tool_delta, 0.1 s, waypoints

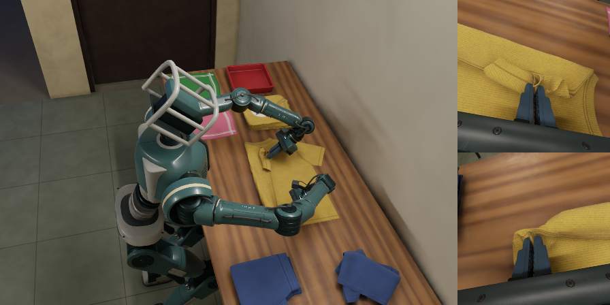R 272 1353 1012, -68 71 -18, -25 1 97, 4. L 244 1354 1336, -69 71 -18, -26 -1 97, 5. Base. Camera 1384, 3 71 70, 100 -5 0

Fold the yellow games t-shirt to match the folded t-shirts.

R499499499500500500523 L497500498500497500522 B499500500
